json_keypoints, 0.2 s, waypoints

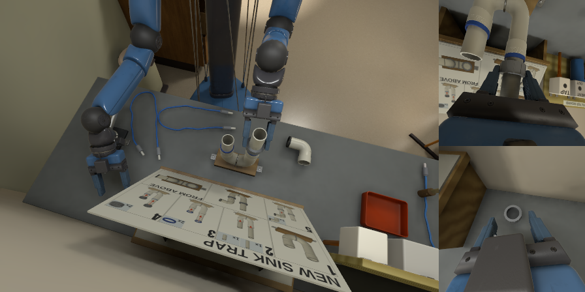R 701 -399 72, 77 4 -64, 5 -100 0, 70. L 627 37 211, 75 -16 -64, 21 98 0, 50. Base. Camera 850 -79 767, -37 3 -93, 6 100 0
{"right": {"points": [609.5, -403.2, 149.1, 699.0, -353.8, 71.8, 703.7, -443.6, 72.1]}, "left": {"points": [536.9, 56.6, 288.5, 634.0, 71.3, 211.2, 619.4, 3.1, 211.4]}, "base": [0.0, 0.0, 0.000]}

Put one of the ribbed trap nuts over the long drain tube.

{"right": {"points": [609.5, -403.2, 149.0, 699.0, -353.8, 71.7, 703.7, -443.6, 72.1]}, "left": {"points": [537.2, 56.5, 285.6, 633.4, 67.4, 208.3, 620.5, 6.9, 208.4]}, "base": [-0.1, 0.0, 0.000]}
